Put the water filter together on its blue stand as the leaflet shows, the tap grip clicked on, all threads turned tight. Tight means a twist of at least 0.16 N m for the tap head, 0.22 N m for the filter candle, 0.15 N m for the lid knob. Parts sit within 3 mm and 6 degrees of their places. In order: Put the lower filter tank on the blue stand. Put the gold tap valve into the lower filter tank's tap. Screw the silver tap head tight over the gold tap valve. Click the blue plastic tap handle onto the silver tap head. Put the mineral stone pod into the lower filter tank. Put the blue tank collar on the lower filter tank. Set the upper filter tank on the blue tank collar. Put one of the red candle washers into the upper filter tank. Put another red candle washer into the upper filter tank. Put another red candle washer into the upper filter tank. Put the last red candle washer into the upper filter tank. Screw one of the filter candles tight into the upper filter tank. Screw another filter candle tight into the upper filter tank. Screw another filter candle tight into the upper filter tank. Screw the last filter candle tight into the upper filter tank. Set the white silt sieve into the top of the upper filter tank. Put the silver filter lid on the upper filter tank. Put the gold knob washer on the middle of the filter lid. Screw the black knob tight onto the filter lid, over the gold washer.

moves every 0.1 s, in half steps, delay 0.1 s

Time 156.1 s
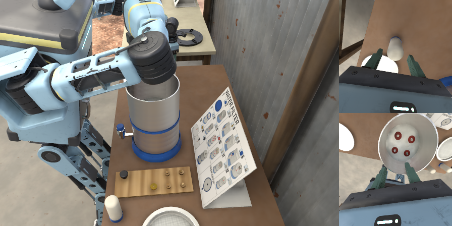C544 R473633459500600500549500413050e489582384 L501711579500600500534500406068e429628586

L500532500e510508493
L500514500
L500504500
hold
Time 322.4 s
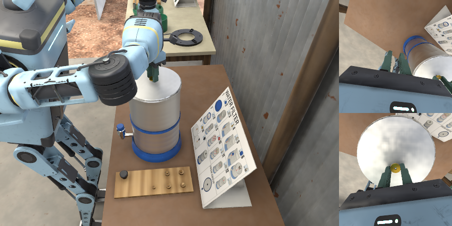C544 R483647451500600500561500420026e465592376 L477636511500600500546500411020e428584572

R500512500
R500508500
hold
hold
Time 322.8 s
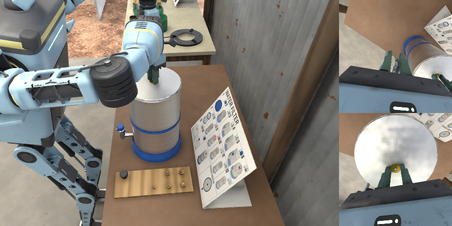C544 R483649451500600500561500420026e466593376 L477636511500600500546500411020e428584572

hold
R500500500500500500516
hold
hold
hold
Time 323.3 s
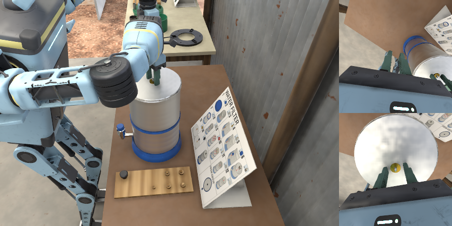C544 R483649451500600500561500420042e466593376 L477636511500600500546500411020e428584572

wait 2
R498476498500498500500
R495452492500494500508
R484446475500478500500
R471458456500460500500
